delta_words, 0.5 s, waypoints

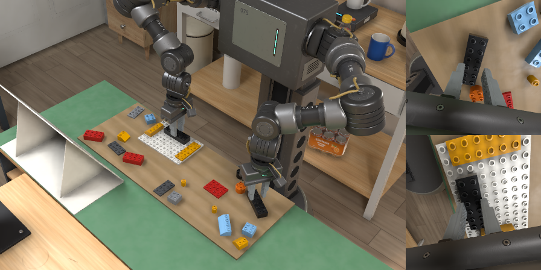R -57 1126 1295, 0 100 0, -65 0 -76, 25. L 193 1112 995, 0 100 0, -96 0 -29, 29. Base. Camera 1172, 2 66 75, 100 -3 0

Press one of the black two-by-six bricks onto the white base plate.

R up 1 tipaway 0 open 15 L right 3 down 6 near 2 tipaway 0 B500500500
